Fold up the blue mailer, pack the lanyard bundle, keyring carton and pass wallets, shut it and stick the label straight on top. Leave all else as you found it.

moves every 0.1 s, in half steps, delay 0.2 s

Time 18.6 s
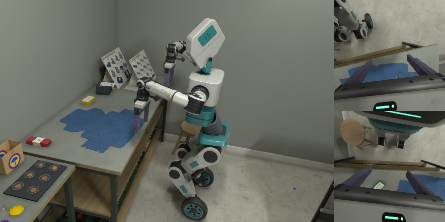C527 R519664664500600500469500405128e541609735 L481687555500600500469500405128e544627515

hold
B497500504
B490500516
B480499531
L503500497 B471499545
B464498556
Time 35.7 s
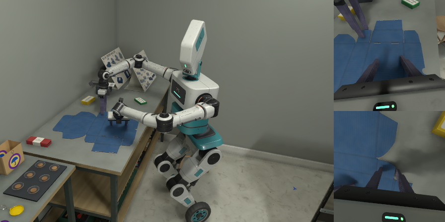C527 R408713635499599487504513599050e461634696 L441713600490576564599500516080e511656517

R498476484484500500500
R497470478486500501500
R497470472
R497476462504500499500
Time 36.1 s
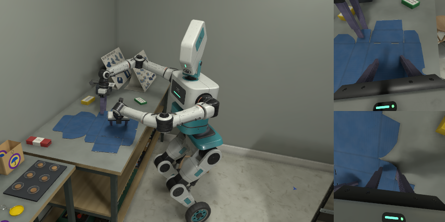C527 R408711634499598478504522598051e462635700 L441713600489576564599500516080e511655517

R498484457514500497500
R496496466521498493500
R495504479522498488500
R496508483521500487500
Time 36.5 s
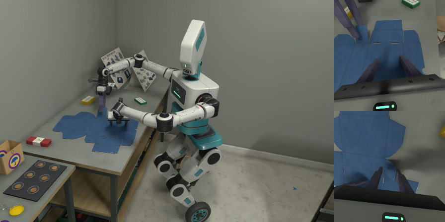C527 R408705627500599483504517599050e459631689 L441713600489576564599500516080e511655517

R496506483521500487500
hold
R497504497503500497500
hold
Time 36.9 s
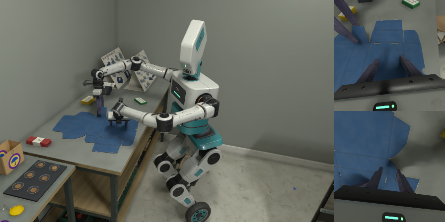C527 R408706623509600498504502600050e457632675 L441713600489576564599500516080e511655516

hold
hold
hold
R496504501
R496506501
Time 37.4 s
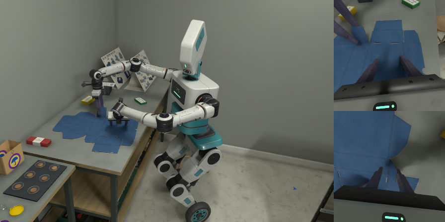C527 R408706623510599499504500600050e457633672 L441713600489576564599500516080e511655516

hold
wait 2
R495502497501498496460
R495500495500496492460
R497500495499498494460
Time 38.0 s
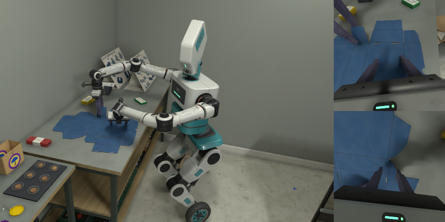C527 R407706623510599500504500600050e456633671 L441713600489576564599500516080e511655516

hold
R498502499500500500500
R496504499500500500469
R496504501
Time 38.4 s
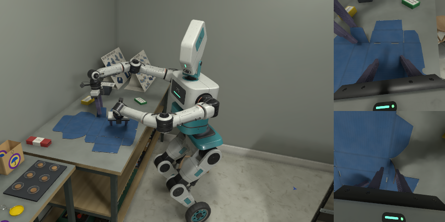C527 R407706622514599499503500600031e456634669 L441713600489576564599500516080e511655516

R498504500500500502500
R500500500501500514500
R506496501500500527500e512454557
R508496500500500533500
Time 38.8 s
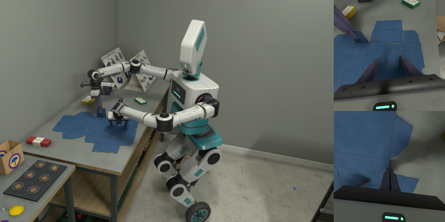C527 R407706622513599500503500600001e456634669 L441713600489576564599500516080e511655516

R508496500500500533500
R510498500502500533500
R510498500502500533500
R511500502500498533500
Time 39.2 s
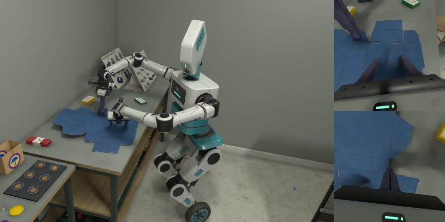C527 R410704622490600501503500600001e460624681 L441713600489576564599500516080e511656517

R511502502500498533500e513486528
R511502502502500533500e506500523
R512504499501500529500
R518506500501498520500
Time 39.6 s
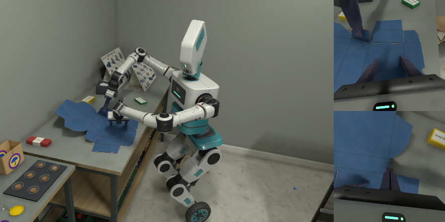C527 R413702622465594501503500600001e463619688 L441713600489576564599500516080e511656517

R527510500500498510500
R537516499
R547522499
R552530495
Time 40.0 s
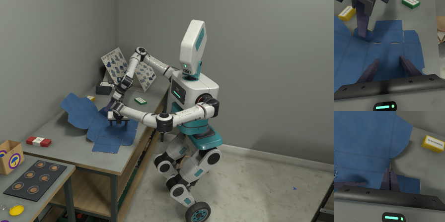C527 R416702622447585501503500600001e464618690 L441713600489576564599500516080e511655516

R554540493
R552550493
R546554495
R534550496
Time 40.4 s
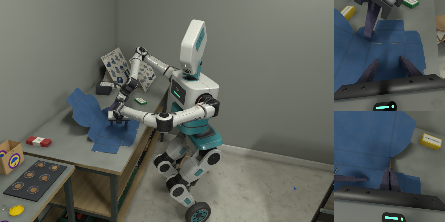C527 R423703622443582502505501600003e464618689 L441713600490576564599500515080e511655517

hold
hold
hold
R514544497e495510495 L497528505498498500460
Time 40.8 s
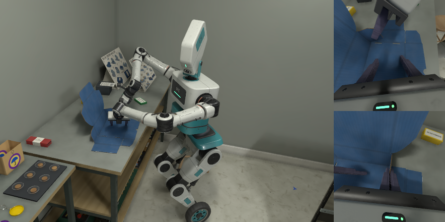C527 R427706622444583502504500600002e464618689 L441713600490576564599500515080e511656517

R516554496 L497528505498498500460
R516564498 L497528505498498499460
R512568497e484540504 L497524505
R506566499e483546508 L497500505496500501460
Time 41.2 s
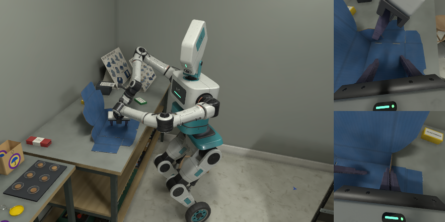C527 R428707622443582502504500600003e464618687 L441713600490576564599501515080e511656517

R502562500e485544506 L503472503496500499460
R501554504 L525460502496504499460
R501544504 L553468499492508500500
L578488499489512498500e525458467
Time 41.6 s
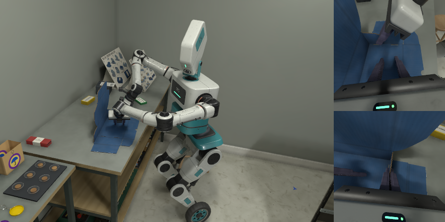C527 R430712621445584501502500600002e461624688 L443709601490577563599500515040e511651515

L595496499487514499500e527460467
L600500498485516498500e526468471
L596504497485516498500e521474478
L574522498489512497500e517486484
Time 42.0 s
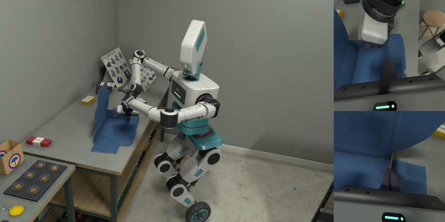C527 R430712621445584501502500600002e461624688 L459706601494582557600502507000e516645510

L549538500493508496500e506502492
L525530500e501504498
L506516501
L496506499500502498500
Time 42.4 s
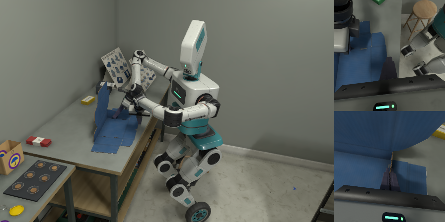C527 R430712621446584501503500600002e461624688 L477710601500587550600501498000e519642506

hold
hold
L496502501500500500500
hold
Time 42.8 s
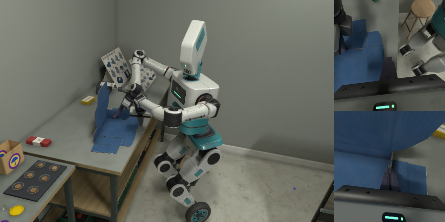C527 R430712621446584501503500600002e461624688 L477711601501587550600500497000e519642506

hold
L496504499
hold
L494506499
L493506498
L494506499
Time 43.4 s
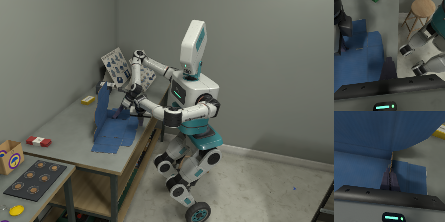C527 R430712621446584501503500600002e461624688 L478711601501587550600501497000e519642506

hold
hold
L496502499
L495504497
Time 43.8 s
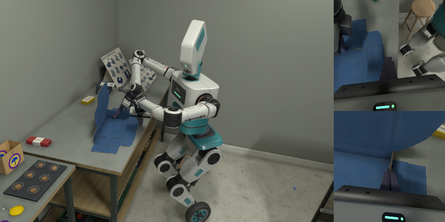C527 R430712621446584501503500600002e461624688 L477711601501587550600501497000e519642506

L495510495
L496516493501502498500
L496518493
L496516493500502498500
L495510497500502498500
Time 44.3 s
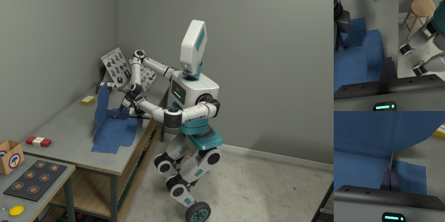C527 R430712621446584501503500600002e461624688 L477713599502587550600500497000e519643506

L491506498
L479506499
L471506501
L475506500
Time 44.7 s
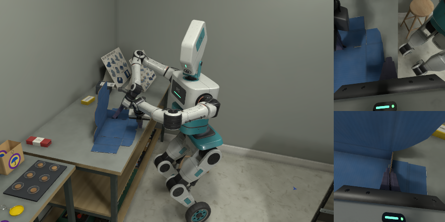C527 R430712621446584501503500600002e461624688 L476714599503587550600499495000e519645506

L486500501
L484482500
L480462501
L472454503
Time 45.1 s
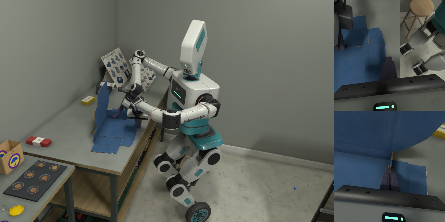C527 R430712621446584501503500600002e461624688 L475713599504587550600498495000e518644507

L466454504
L458458504
L451464504
L446474505
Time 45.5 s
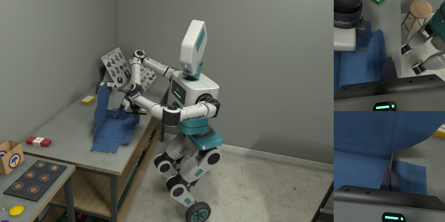C527 R429712621446584501503501600002e461624688 L471704599504587549600498495000e517641509

L444484506
L441494504
L439506505
L441514504
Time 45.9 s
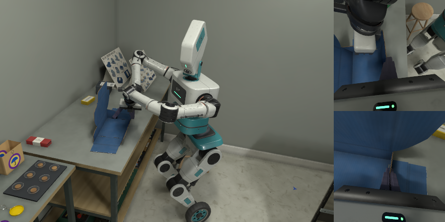C527 R429712621446584501503500600002e461624688 L462698599504587550600499495000e514639513

L445518503
L449524502
L451532502
L455538501
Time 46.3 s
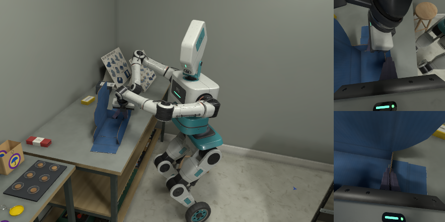C527 R429712621446584501503500600002e461624688 L450700600503586550600499495000e508642522

L471530501
L510496498e509486485
L545470497e525464459
L571464495e536468444
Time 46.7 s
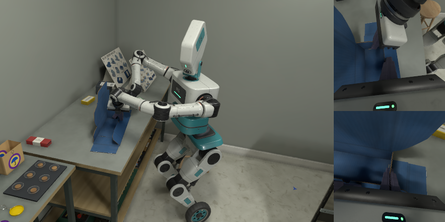C527 R429712621446584501503500600002e461624688 L446703600503586550600499495000e506645526

L575464496e540470445
L557452496
L534450498
L515470501
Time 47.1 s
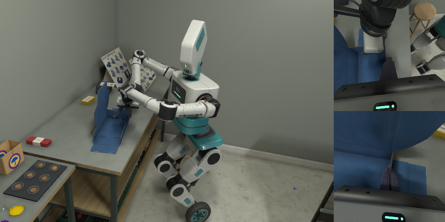C527 R429712621446584501503500600002e461624688 L461694599502587550600500496000e512638515

hold
hold
hold
L491492457500498500540
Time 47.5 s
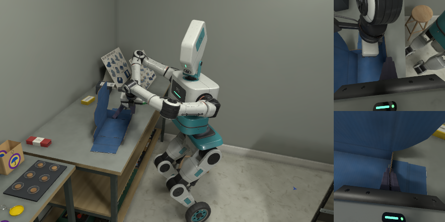C527 R429712621446584501503500600002e461624688 L464689599502587550600500496000e515634513

L485482413496494501540
L476490393491486504540
L468508395485478506540
L464518394483474506540
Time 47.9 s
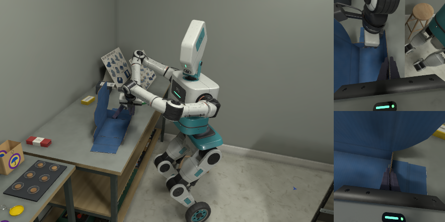C527 R429712621446584501503500600002e461624688 L462686584498588547600502501028e521633506

L461518392481472507540e537484473
L461518392481470507540e534482477
L464518394481470507540
L464518394481472507521
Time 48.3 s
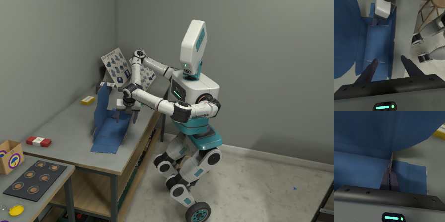C527 R429712621446584501503500600002e461624688 L455689561484593533597509522107e529630500

L466516403483474506500
L477512440488484503500
L488508476494494501500
hold
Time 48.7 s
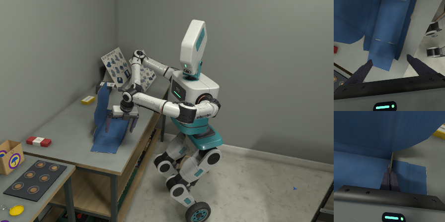C527 R429712621446584501503500600002e461624688 L449691541475595519591516537128e533630497

L496504499
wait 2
L495532503
L492562508
L490576511500500498500
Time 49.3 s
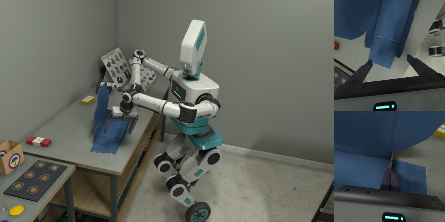C527 R429712621446584501503500600002e461624688 L449692541474595518591518537128e533631497

L488568509
L478552510e482514511
L466534511
L451518512500500502500
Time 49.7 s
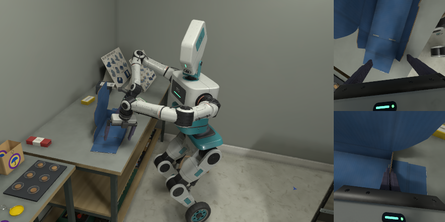C527 R429712621446584501503500600002e461624688 L448705543475595517591517537128e531635497

L443508510503500503500
L438502509503500503500
L436502509503500503500
L434502510503500505500
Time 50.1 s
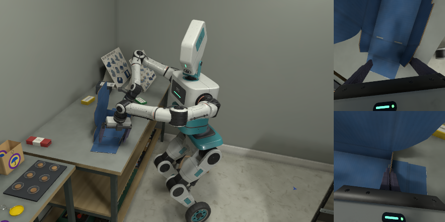C527 R429712621446584501503500600002e461624688 L439709545474595519591518537128e524638502

L441504510501504506500
L465502515501524506500
L491502523503546505500
L503504522503556503500
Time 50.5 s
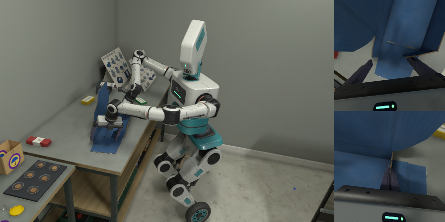C527 R429712621446584501503500600002e461624688 L425709548472593522592520533128e515642511

L508504523500552502500
L526506514495530495500
L542510502487508489500
L528508497490500492500
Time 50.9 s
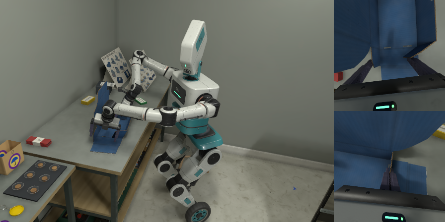C527 R429712621446584501503500600002e461624688 L426709552479592532598522500128e513645513

L508506498
hold
L498506500500500498500
L498506500500500498490
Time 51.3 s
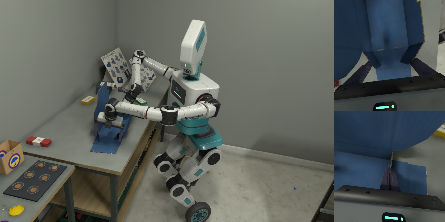C527 R429713621446584501503500600002e461624688 L433709552484595527598518495128e514643512

L497506505500500498490
L496508507500500498490
L497510511
L497510513500500498490
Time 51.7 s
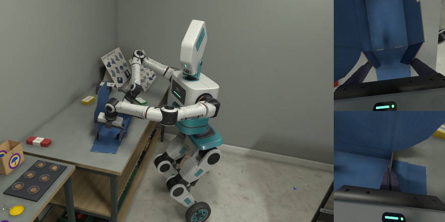C527 R429713621446584501503500600002e461624688 L433709552484595526598517496128e514643512

L498510533500500498490
L497508556497500497472
L499506570497502497500
L500506574497502497500
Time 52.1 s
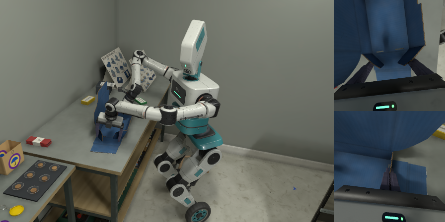C527 R429713621446584501503500600002e461624688 L433711557485596525599517496118e512642515

L506510593501506494500e474492545
L506512601502510493500
L492508562
L480504511
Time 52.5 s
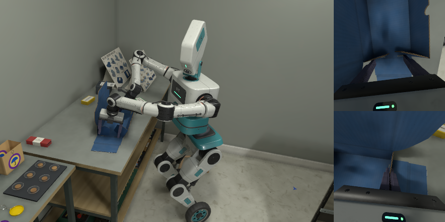C527 R429713622446584502504500600002e461624688 L433711571486597520599515498090e507640523

L485500479
L495496454
L498490426500500500500
L499488414
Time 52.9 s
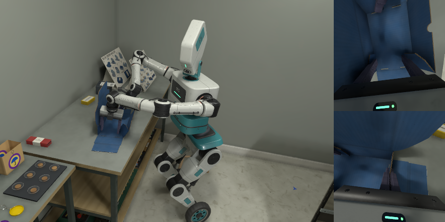C527 R429713622446584502504500600002e461624688 L431711574488597521599513495090e506641526

L502488407
L506490406501500498500
L514494406504500493500
L522498406505500488500
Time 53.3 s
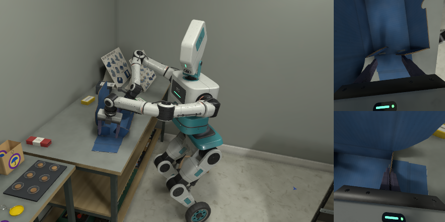C527 R429713622446584502504500600002e461624688 L432708556487597521599514495090e511640517

R503542497498496490500 L529500407507500488500
R503542497494496491500 L531502406507500488500
R504542499491496490500 L529502408507500486500
R504542499491496490500 L525502418507502486500
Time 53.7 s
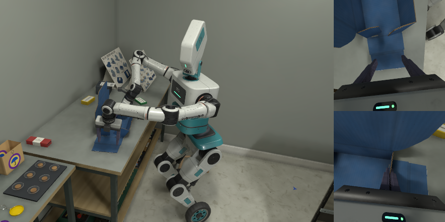C527 R429713622446584502504500600002e461624689 L439706532494596526600507496090e517642508

L516504449
L505504478501500496500
hold
hold
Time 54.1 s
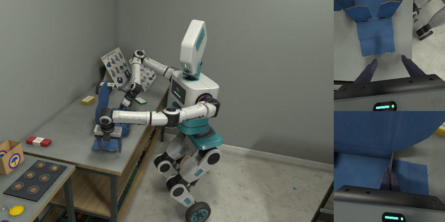C527 R429713622446584499504504600002e462624691 L444706518501595531600500495090e516644509

hold
hold
R500522498498498490500
R496506499500500492500
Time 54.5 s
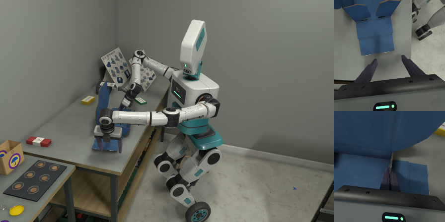C527 R429713622446584499504504600002e462624691 L444706518502595531600499495090e516644509

R494502499
R496506501
R502520501498498499500
R506532501497496497500
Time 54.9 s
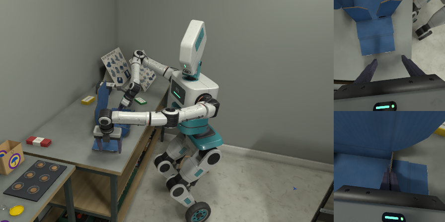C527 R429712622449586499504504600002e462624691 L444706518502595531600499495090e516644509

R506536501
hold
R506536501
hold
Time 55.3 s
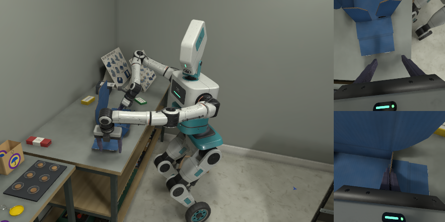C527 R429713622446584498503505600002e462625692 L444705518502595530600499495090e516644509

hold
L504528509504498501500
L511550518509496502500
L508544515
L501526512
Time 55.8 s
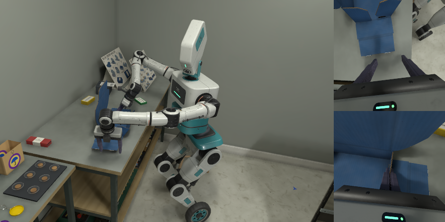C527 R429713622446584498503505600002e462625692 L444708519501595531600500496090e517645508

L498514519
L498504525e498490500
L497486523e502484500
L496470517
